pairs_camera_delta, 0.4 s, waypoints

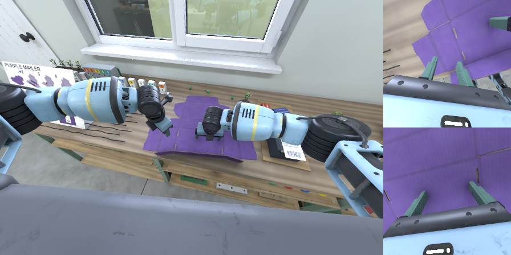R 84 50 656, 3 39 92, 99 8 -6, 100. L -126 13 578, 2 46 89, 73 60 -33, 45. Base. Head 5 52. Camera 562, 0 -62 -78

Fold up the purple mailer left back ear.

R: position x=+1 y=+10 z=+11 rotation rx=-0.5 ry=-0.2 rz=-0.3 grip=+1 | L: position x=-17 y=-36 z=+74 rotation rx=-6.2 ry=-13.8 rz=-19.2
